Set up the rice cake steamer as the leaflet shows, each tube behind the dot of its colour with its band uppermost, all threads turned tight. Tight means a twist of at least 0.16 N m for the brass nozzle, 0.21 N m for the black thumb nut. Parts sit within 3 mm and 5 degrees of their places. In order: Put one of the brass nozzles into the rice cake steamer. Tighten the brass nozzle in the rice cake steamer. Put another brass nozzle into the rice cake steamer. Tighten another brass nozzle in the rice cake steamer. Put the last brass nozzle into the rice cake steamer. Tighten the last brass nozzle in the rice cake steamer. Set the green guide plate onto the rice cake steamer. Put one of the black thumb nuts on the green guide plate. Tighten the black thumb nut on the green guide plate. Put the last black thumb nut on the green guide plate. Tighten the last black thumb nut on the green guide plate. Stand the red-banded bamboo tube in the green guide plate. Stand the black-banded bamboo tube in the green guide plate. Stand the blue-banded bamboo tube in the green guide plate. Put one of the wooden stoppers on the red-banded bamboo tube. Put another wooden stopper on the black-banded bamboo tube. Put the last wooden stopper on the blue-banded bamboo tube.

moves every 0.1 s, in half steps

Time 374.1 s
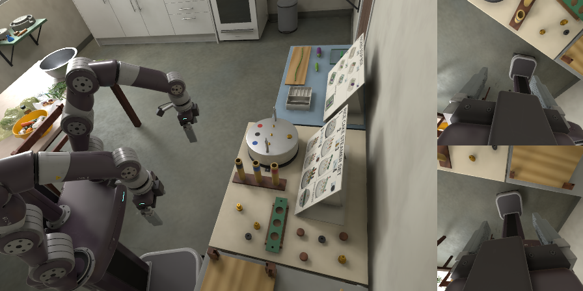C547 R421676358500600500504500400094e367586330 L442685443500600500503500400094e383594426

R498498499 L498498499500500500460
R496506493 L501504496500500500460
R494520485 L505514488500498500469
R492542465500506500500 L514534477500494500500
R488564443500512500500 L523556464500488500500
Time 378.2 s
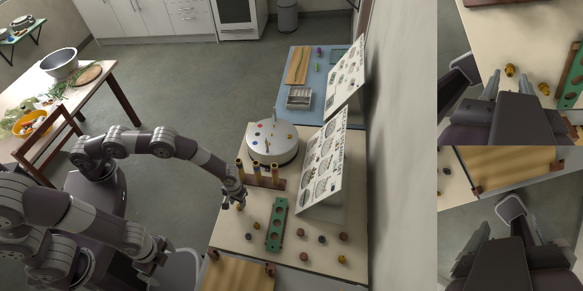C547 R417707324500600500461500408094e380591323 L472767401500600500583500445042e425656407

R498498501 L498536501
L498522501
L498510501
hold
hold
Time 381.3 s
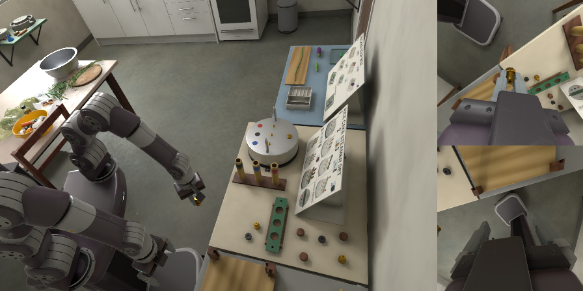C547 R417707324500600500461500408094e380591323 L438721385500600500591500542018e398608399

B505511501
B508520503
B512528504
B515535505
B518541505
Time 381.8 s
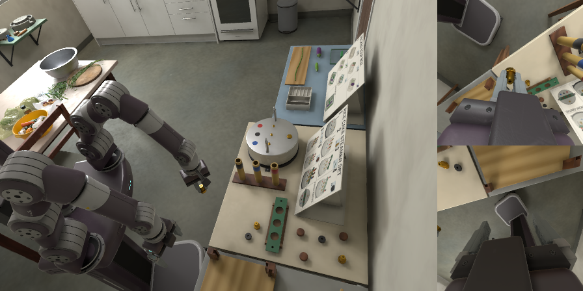C547 R423707339500600500462500408094e385591335 L443721401500600500590500543018e402608412

B520547506
B522553507
B524558507
B526561508
B527563508
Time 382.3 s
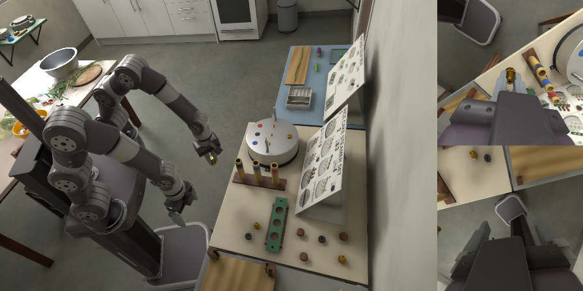C547 R435707373500600500464500407094e397591366 L454721435500600500589500546018e412608444

B527564508
B527565508
B527564508
B526562508
B525559508
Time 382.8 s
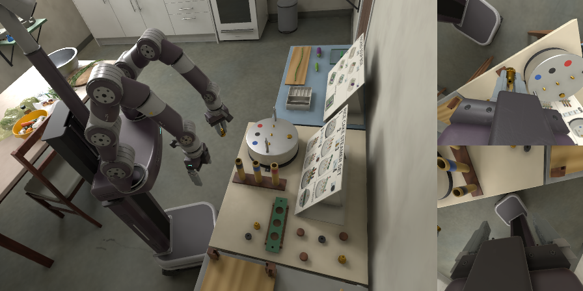C547 R448707411500600500467500406094e410591403 L465721474500600500588500548018e423608481

B524555507
B522551507
B519545506
B516538505
B513531504
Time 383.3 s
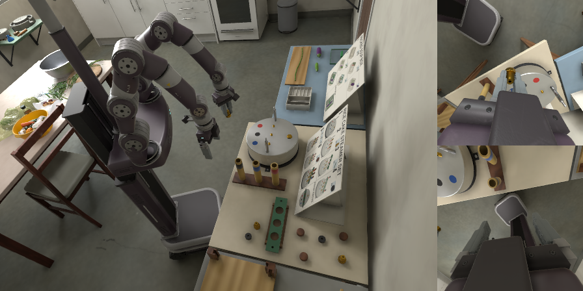C547 R456707437500600500469500405094e419591432 L472721501500600500587500550018e430608510

L496496495502500499500 B510524503
B507516502
B503508501
L498498494 B505500500
B513493500
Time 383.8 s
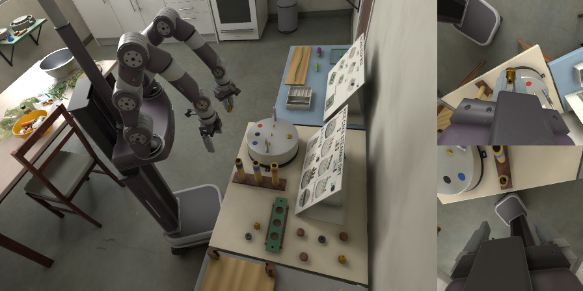C547 R459707445500600500470500405094e422591440 L474721509500600500586500551018e433608518

B525487500
B536482500
B545477500
B551474501
B555472501
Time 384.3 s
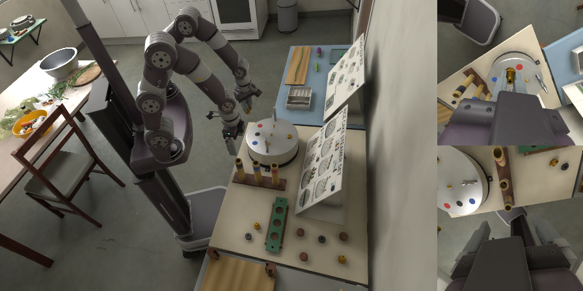C547 R484707437500600500470500405094e444591433 L499721500500600500586500551018e454608510

B556472500
B555473500
L496498501 B550476500
B542479500
B533483500
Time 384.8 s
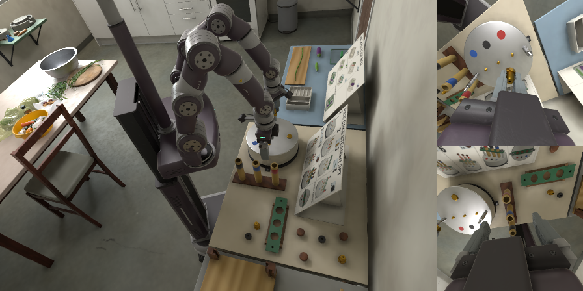C547 R513707427500600500470500405094e473591423 L528721490500600501586500551018e483608501

B523489500
B511495500
hold
hold
hold
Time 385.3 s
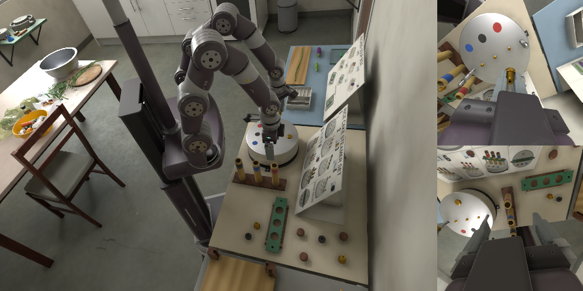C547 R515707426501600500470500405094e479591421 L530721489500600500586499551018e489608499

hold
hold
hold
hold
hold
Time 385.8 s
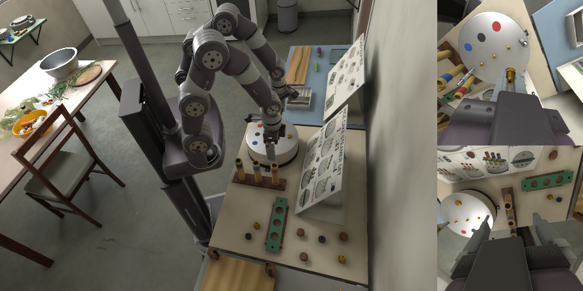C547 R516707426500600500470500405094e480591421 L531721489500600501586500551018e490608499

L488504495500496500500
L478512488500488500500
L464522477500468500500
L454532470498450499500
L454540472498450499500
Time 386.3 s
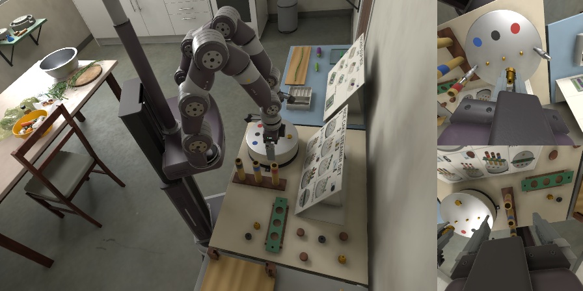C547 R516707426500600500470500405094e480591421 L523727484500600500569500572018e489609495

L463542480500460500500
L478540490500476500500
L493536498
L498528501
L496522501
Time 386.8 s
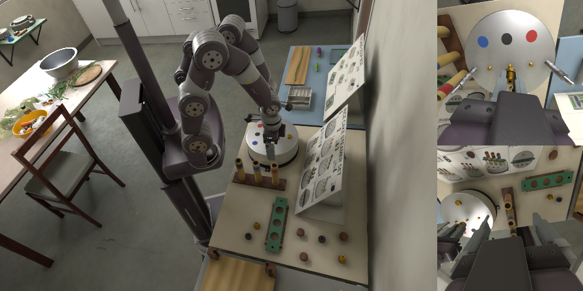C547 R516707426500600500470500405094e480591421 L520738482500600500558500582018e493616491

L498514501
L498506501
hold
L498500501
hold
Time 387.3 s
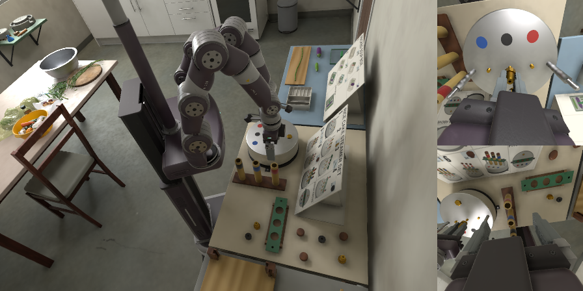C547 R516707426500600500470500405094e480591421 L520739481500600500558500582018e494618491

hold
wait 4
L498502501
L500506500
L500510500
L500510500
